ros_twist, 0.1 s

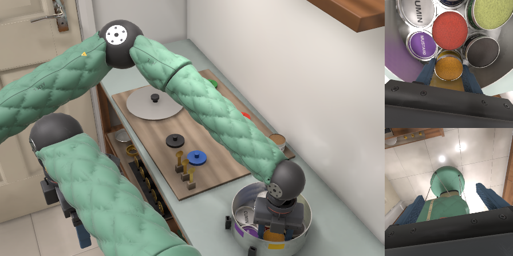R 348 -101 261, 0 0 -100, 0 -100 0, 110. L 788 -187 39, 0 0 -100, 79 -61 0, 53. Base. Camera 283 -725 975, 35 69 -63, 89 -45 1

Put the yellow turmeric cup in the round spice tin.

right_twist: {linear: {x: 0.000, y: 0.000, z: 0.000}, angular: {x: 0.00, y: 0.00, z: 0.00}}
right_gripper: {position: 0.110}
left_twist: {linear: {x: 0.000, y: 0.000, z: 0.000}, angular: {x: 0.00, y: 0.00, z: 0.00}}
left_gripper: {position: 0.068}
cmd_vel: {linear: {x: 0.000, y: 0.000}, angular: {z: 0.00}}
